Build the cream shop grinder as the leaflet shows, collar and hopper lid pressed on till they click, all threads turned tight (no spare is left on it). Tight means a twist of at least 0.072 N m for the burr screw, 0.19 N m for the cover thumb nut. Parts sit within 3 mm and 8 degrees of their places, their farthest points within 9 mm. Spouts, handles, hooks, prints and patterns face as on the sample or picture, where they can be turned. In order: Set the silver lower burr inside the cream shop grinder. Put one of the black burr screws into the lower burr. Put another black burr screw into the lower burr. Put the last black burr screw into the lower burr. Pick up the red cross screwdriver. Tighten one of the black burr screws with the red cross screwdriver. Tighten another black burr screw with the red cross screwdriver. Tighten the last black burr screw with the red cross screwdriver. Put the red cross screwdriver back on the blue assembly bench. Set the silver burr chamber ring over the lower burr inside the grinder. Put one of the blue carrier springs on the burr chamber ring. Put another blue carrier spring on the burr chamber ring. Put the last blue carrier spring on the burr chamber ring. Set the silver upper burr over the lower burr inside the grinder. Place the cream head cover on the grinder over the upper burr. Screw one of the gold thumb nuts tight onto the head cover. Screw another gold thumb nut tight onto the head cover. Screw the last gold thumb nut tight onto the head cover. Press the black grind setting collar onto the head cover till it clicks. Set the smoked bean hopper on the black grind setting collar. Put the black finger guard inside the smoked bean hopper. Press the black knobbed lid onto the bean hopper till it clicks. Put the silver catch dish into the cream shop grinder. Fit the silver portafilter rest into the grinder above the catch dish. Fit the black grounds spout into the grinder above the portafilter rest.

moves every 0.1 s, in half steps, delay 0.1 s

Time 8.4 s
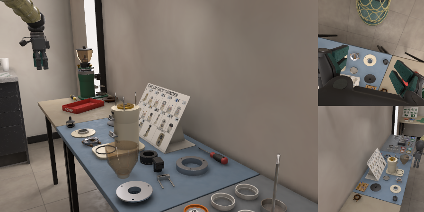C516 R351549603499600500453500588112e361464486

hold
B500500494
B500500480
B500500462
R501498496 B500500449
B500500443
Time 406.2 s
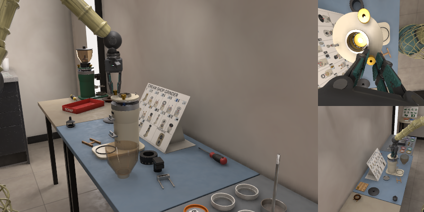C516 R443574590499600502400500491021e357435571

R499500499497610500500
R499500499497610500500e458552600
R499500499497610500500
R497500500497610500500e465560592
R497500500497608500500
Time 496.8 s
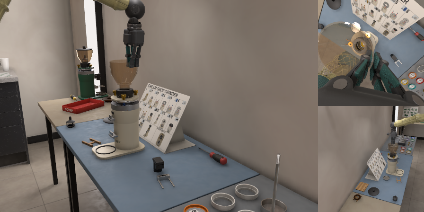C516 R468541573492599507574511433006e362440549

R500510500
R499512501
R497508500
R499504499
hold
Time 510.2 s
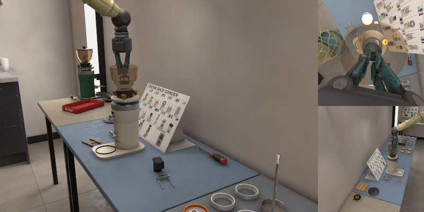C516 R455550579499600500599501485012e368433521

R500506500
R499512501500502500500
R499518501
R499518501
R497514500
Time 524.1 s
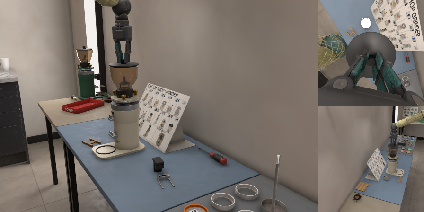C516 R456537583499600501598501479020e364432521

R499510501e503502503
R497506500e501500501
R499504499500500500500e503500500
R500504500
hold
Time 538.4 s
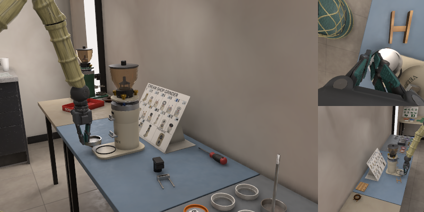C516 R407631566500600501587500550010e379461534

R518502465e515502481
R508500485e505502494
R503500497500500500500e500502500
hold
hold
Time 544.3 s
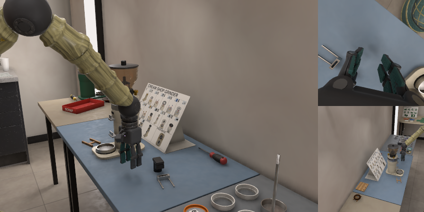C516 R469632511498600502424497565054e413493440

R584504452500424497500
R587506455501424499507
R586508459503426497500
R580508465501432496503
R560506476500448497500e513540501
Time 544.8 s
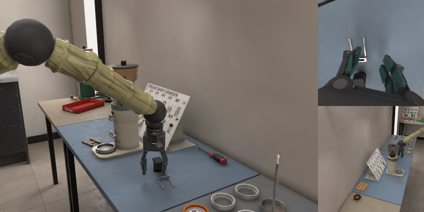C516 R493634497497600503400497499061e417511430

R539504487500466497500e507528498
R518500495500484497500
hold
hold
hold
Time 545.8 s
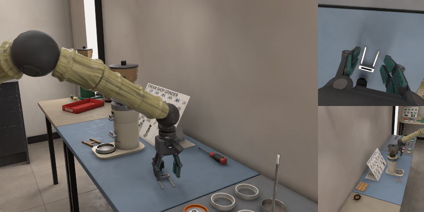C516 R503635493498600503404499471064e419516432

Re502452551
Re503456554
Re501460555
Re501462558
Re500464559
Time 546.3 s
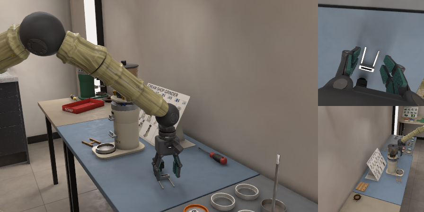C516 R503635493498600503404499471064e420505445

Re500468559
Re500472559
Re500476559
Re500480559
R499498501e499486543
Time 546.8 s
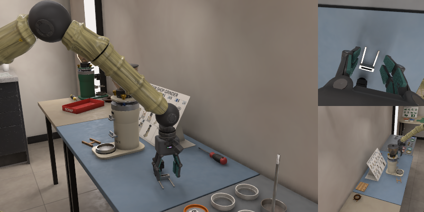C516 R503635493498600503404499471064e420496461

Re499494518
hold
hold
hold
R499506501
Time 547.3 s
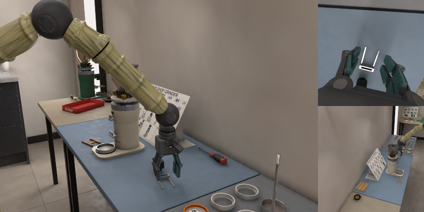C516 R503635493498600503404499472064e420495467

R500514500
R501524501
R501530501
R499530501
R499524501
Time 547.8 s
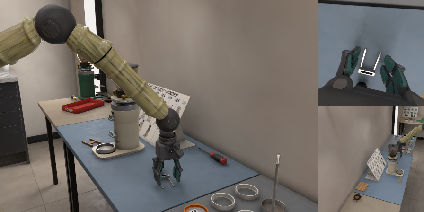C516 R504641493498600503404499471064e421498467

R500516500
R500510500
R499506501
hold
R499498501
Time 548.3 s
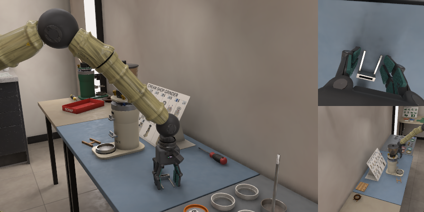C516 R504645493498600503404499471064e423501468

R500496500500498500460
R500498500500498500460
R499500501500500500460
R499500501500500500467
hold
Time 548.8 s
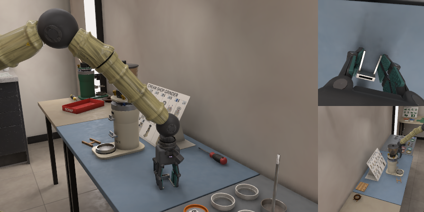C516 R504644493498600503404499471049e423501468

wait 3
R499496501
R499490501
R500480500
R500470500
R499464501
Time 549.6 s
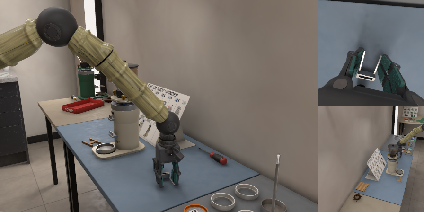C516 R504642493498600503404499471049e422500467

R499462501
R497470500
R497482500
R500490500
hold
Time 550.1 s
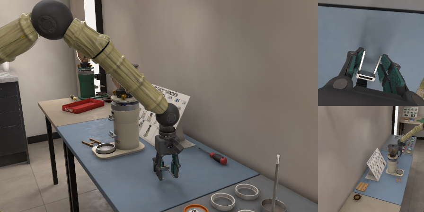C516 R503635494498600503404499471049e420495466

hold
hold
R492484506500504500500
R482468514500508500500
R463452526500516500500
R442446540500524500500
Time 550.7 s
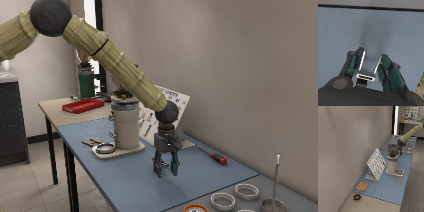C516 R502632495498600503404499474049e418492467

R423454546500530500500
R413468548499534501500
R406480547499536501500
R403486547499536501500e455442564
R400488544500536503500e452446567
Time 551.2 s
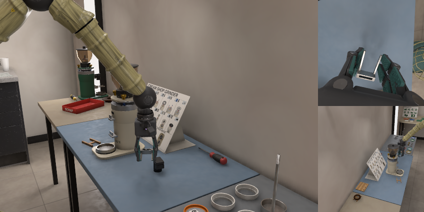C516 R481621506500600502400500503049e407472479

R400486544501536501500e452450562
R402486546500536500500e451452560
R403486547499536501500e449458565
R403488553500538503500e447464568
R408486557501538501500
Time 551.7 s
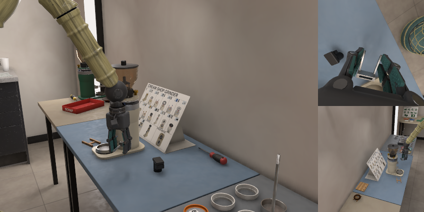C516 R454618519501600502407500537049e393458498

R412486564501538501500
R418486569501536501500
R426488579500536500500
R432488584499536501500
R442488591500534503500
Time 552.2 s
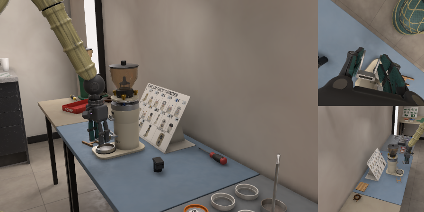C516 R430615536502600502427500568049e376450518

R456488593501532501500
R477492587503528500500
R495496580503520500500
R520504559501510501500
R539510541500504500500e510526533
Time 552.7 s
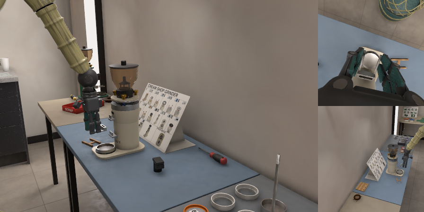C516 R420613560501600501449500586049e362451539

R537510525501502499500e514522521
R522506515
R510500507
hold
hold
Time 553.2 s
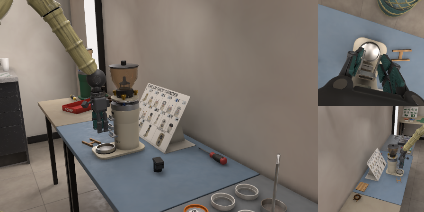C516 R427614567501600501451500587049e364456544

hold
R500502497
R500506497
R500510497500498500500
R500510497
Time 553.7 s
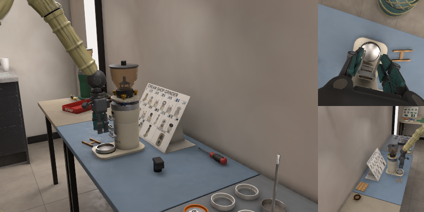C516 R428615567502600501451500587049e365457544

R500508500
R500504500
R500504500
R500508500
R500508500
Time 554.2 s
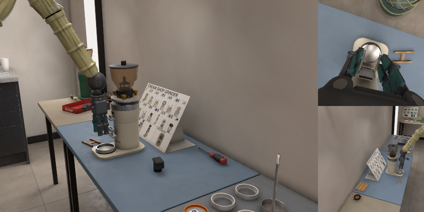C516 R428618566501600501450500587049e367458544

R499506501
hold
hold
hold
R499502499
R499506499
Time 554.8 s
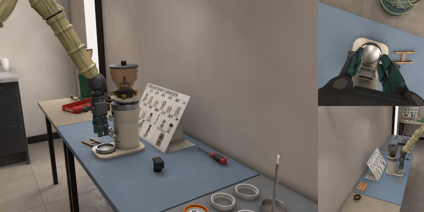C516 R428619566501600501450500587049e367459544

R500510500
R500512500
R500510500
R500506500
hold
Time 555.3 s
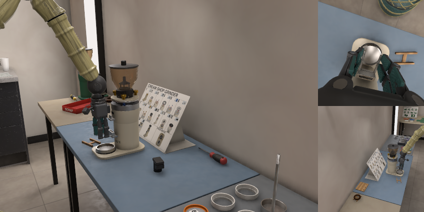C516 R428622566501600501450500587049e369460545

R500500500
hold
hold
R499500499500500500514
hold
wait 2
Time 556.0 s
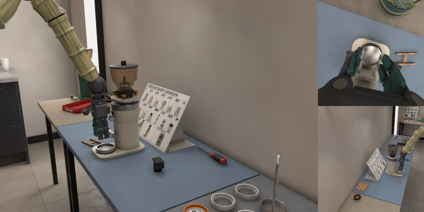C516 R428622566501600501450500586053e370461545

R499500501
hold
hold
hold
R500494500
R496486499
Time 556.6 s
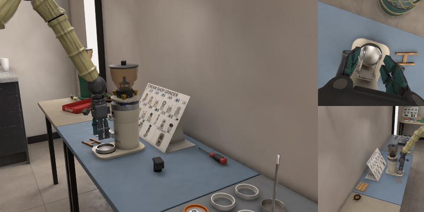C516 R428623566501600501450500587063e370461545

R484476491
R475468480500502500500
R477466463500510500500
R486468447497518500500
R509474430496532499500
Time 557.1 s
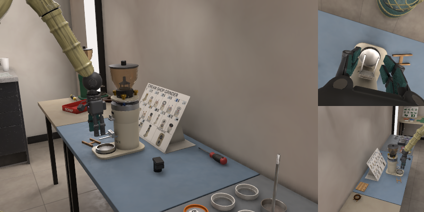C516 R423616562502600501453500588063e364454541

R537478420496544499497
R557488422496554499500e506512514
R573498429494560497500e516530533
R582510445493560496500e533540530
R590516457493562493500e545550525
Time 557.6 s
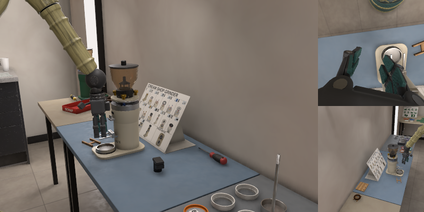C516 R434611541502600497495503600060e364455542

R596522466494562492500e551556524
R599526477494560492496e552562526
R601526484494560492500e554566524
R603526488495560490500e552570523
R603526488495558487500e548578530
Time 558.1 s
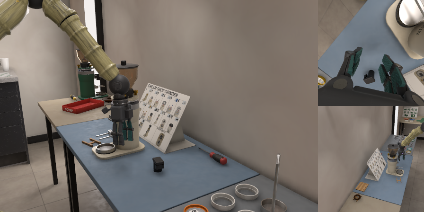C516 R461617533504599489551508586056e379470547

R601526487495558487497e543586536
R596526484496558486500
R588524480496554486500
R564518483498540490500
R540512488498526493500
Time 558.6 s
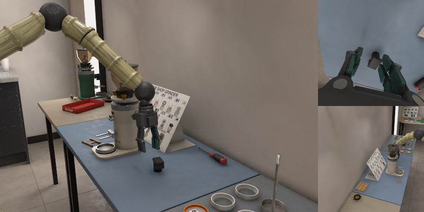C516 R488624528506598482589503545053e391492554

R521504495
R506500500500502497500
hold
hold
R500508500
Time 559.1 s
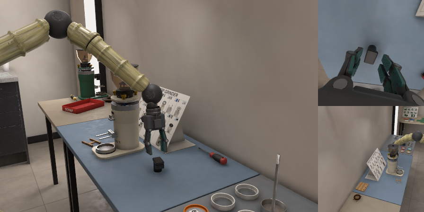C516 R493625526506598481594501534053e394498555

R500516500499502499500
R500526500
R500530500
R500532500
R500528500
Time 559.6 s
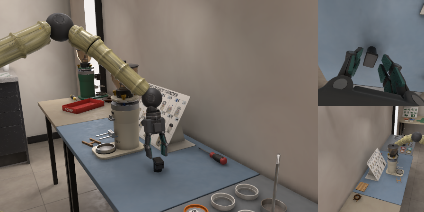C516 R493631526507598480594500534053e395501555

R500520500
R499512501
hold
hold
R500498500500500500460
